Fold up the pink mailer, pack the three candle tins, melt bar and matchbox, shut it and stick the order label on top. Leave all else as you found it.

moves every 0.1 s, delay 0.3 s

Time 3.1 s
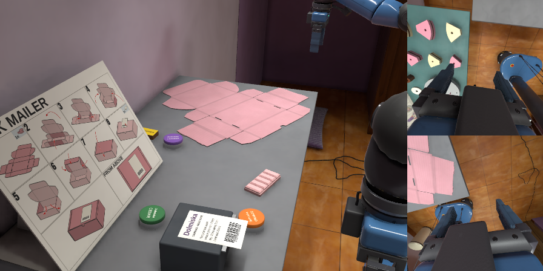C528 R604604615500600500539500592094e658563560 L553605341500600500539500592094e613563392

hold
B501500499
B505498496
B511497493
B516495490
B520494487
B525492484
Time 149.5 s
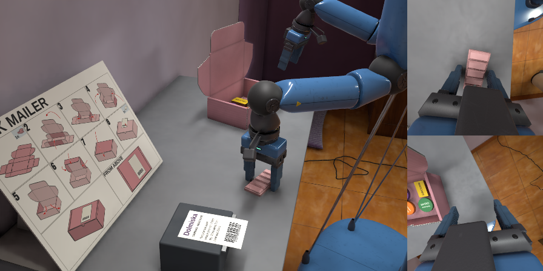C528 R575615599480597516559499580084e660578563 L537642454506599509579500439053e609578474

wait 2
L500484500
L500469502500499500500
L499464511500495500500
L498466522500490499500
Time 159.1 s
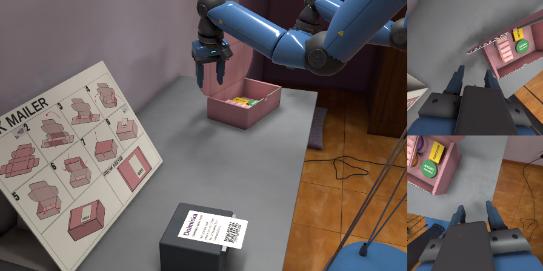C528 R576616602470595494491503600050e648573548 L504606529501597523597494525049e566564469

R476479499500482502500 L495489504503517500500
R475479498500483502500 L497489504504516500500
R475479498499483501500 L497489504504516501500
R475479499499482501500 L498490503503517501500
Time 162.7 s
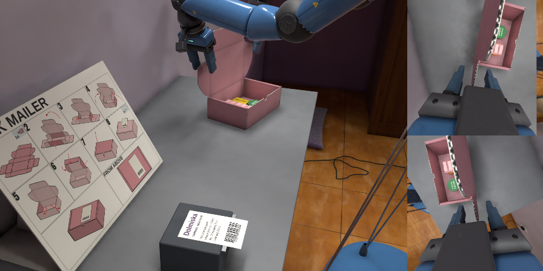C528 R538601595480593469418501558050e615547566 L501601544523593530582498442049e552549479

R501499500500500500470
hold
hold
R500500500
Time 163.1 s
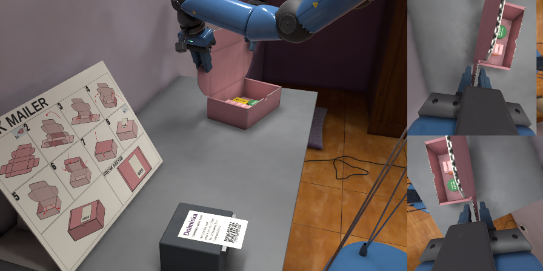C528 R538601595480593469418501558016e615547566 L501601543523593530582498442012e552549479

hold
hold
hold
hold
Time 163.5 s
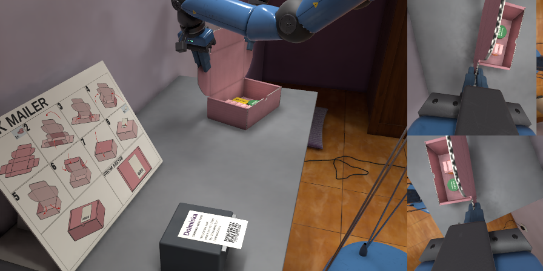C528 R538600595480593469418501558002e615547566 L501600543523593530582498442008e552549479

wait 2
R501501499500505500500 L501500500500495500500
R501501498500510500500 L502500499500490500500
R502501497500514500500 L503500498500486500500
R503501497500517500500 L504500498500483500500
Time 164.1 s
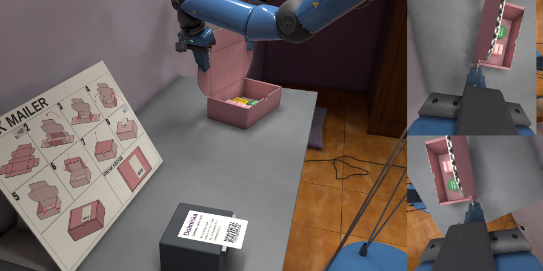C528 R538600595479593469419501558002e615547566 L501600543523593530582498443002e552549479

R503502496500519500500 L504501499500482500500
R502502496500519500500 L504501499500481500500
R502502496500519500500 L504501499500481500500
R502502496500519500500 L504501500500481500500
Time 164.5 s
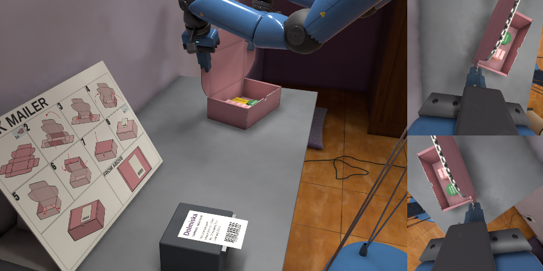C528 R539600594473593475434501575002e619553563 L502600543515593534593498463002e557555476

R501502496500519500500 L504501500499481500500
R501502496499519500500 L504501500499481499500
R501502496499519500500 L504501501499482499500
R500502496500519500500 L504501501499482500500
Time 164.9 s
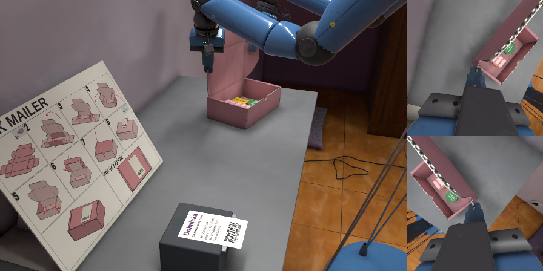C528 R540600593467593484458500591002e624559558 L504600542504593537600499490002e563560472

R500502496500519500500 L504501501499482500500
R500502496500519500500 L504501501499482499500
R499502496500518500500 L504501502499482499500
R499502496500518500500 L504501502499481500500
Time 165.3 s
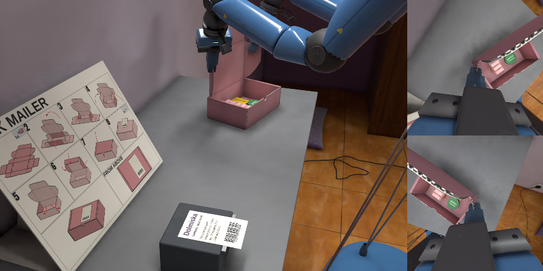C528 R541600591464593494485500599002e627563553 L506600542494593536598499519002e568564471

R499502496500519500500 L503501502499481499500
R498503496500519500500 L503501502499482499500
R498503496500519500500 L503502502500482500500
R499503495500519501500 L504502502500482500500
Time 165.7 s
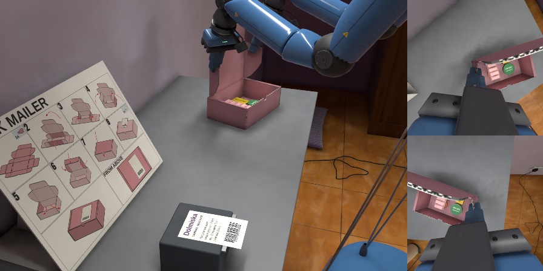C528 R541600589464593505513500599002e629565549 L508600543483593533589500546002e573566470

R499503495501518502500 L504502502501482501500
R500503495501518503500 L505502501501483501500
R501504494502516505500 L506503500503484503500
R503505494504514507500 L507504499505487505500
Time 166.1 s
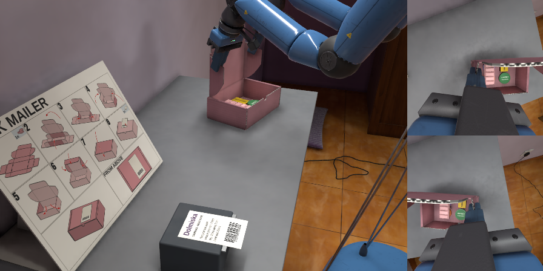C528 R541600588466593516540500592002e630567545 L509601544474593528573500569002e576567471

R506507493506509510500 L509506496507491508500
R509509492508505513500 L511507494509495511500
R511511491509502515500 L512509492510498513500
R512512492510501515500 L512510492510500514500
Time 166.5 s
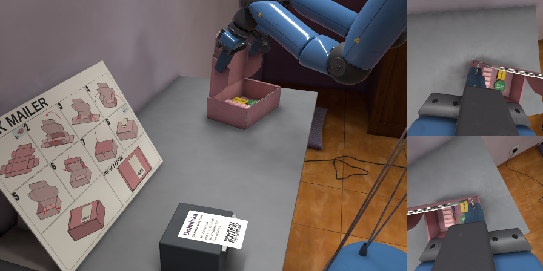C528 R542601585462588528560500580002e634570540 L512601544461588527556500583002e582570469

R511513493510500514500 L511511492510501514500
R511513493510500513500 L510511492509501514500
R510514493510500513500 L509512493509500514500
R510515494510500514500 L509512493510500514500
